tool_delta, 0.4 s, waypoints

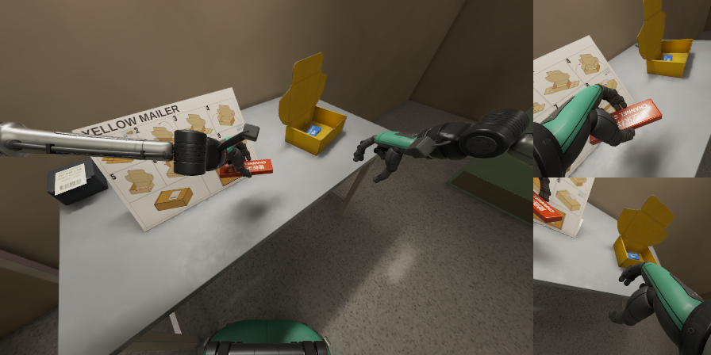R 271 327 343, -10 99 10, -32 -13 94, 60, tips 15 10 124, 23 85 126, 6 84 125, -10 40 66, -22 39 59. L -57 344 368, 36 91 18, 17 13 -98, 43, tips 17 -17 125, 23 -74 125, 6 -74 125, -10 -43 56, -22 -42 51. Base. Head 0 38. Camera 1268, 0 73 68, 100 0 0

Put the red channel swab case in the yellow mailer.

R501499500t500500500i500500500m499500500r500500500l500500500 L501500501500500500486t500481496i499508499m500509498r500500500l501501501 B505443547 E496500
